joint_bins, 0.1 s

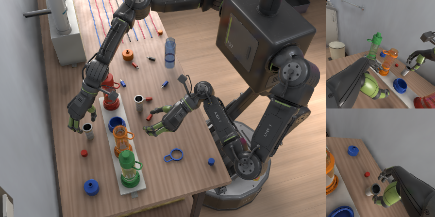R joints 92 18 -111 61 81 -40 34, 667 -78 96, 0 0 -100, 94 34 0, 48, tips 15 15 124, 24 78 126, 6 78 125, -10 41 66, -22 39 60. L joints 40 25 -78 125 -19 -98 145, 450 19 111, 63 -53 -56, -64 -76 0, 62, tips 15 -9 125, 24 -85 125, 6 -85 125, -10 -40 66, -21 -39 60. Torso joints 414. Base. Camera 700 644 1120, -25 -53 -81, -90 43 0

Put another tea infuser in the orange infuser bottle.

128 128 128 128 128 128 128 130 128 128 128 128 128 128 128 128 128 128 128 128 128 128 128 128 128 128 128 128 128 128 163 128 128 128 128 128 128 128 128 128 128 128 128 128 128 128 128 128 128 128
